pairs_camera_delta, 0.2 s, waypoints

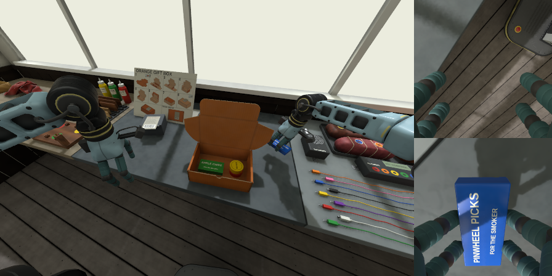R 326 25 635, -11 63 77, -81 40 -44, 39, tips 19 -28 131, 19 28 131, -19 27 131, -19 -28 131. L -244 87 408, 0 73 68, 34 64 -69, 73, tips 18 45 130, 19 -45 131, -19 -45 131, -19 44 131. Base. Head 6 43. Camera 534, 0 -73 -68

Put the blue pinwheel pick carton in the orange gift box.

R: position x=-1 y=+0 z=+1 rotation rx=-0.1 ry=+0.0 rz=+0.0 grip=-15 thumb thumb_x=+0 thumb_y=+9 thumb_z=-2 index index_x=+0 index_y=-14 index_z=-3 middle middle_x=+0 middle_y=-13 middle_z=-3 ring ring_x=+0 ring_y=+12 ring_z=-3 | L: position x=+0 y=+0 z=+1 grip=+1 thumb thumb_x=+0 thumb_y=+1 thumb_z=+0 index index_x=+0 index_y=+0 index_z=+0 middle middle_x=+0 middle_y=-1 middle_z=+0 ring ring_x=+0 ring_y=+0 ring_z=+0 | base forward=-28 left=+19 turn_left=-3.6
